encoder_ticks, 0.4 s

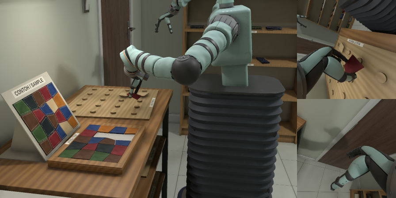R joints 31 142 -25 140 102 -51 90, 360 -376 275, 0 0 -100, 91 -42 0, 81, tips 13 -10 103, 18 89 104, 3 90 105. L joints 29 70 -30 119 114 -70 -46, 401 223 79, 27 -3 -96, 17 99 2, 23, tips 13 -15 104, 13 -65 106, 6 -37 55. Torso joints 251. Base. Camera 88 1537 486, 18 -94 -30, -98 -18 0
2405,3659,1762,3636,3207,1469,3076,81,13,-10,103,18,89,104,3,90,105,2382,2848,1705,3403,3348,1247,1524,23,13,-15,104,13,-65,106,6,-37,55,251,0,0,2048

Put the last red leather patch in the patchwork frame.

2407,3661,1763,3635,3212,1468,3072,81,13,-10,103,18,89,104,3,90,105,2134,3013,1874,3423,3227,1479,1681,9,14,-22,104,14,-58,105,5,-37,56,250,0,0,2048
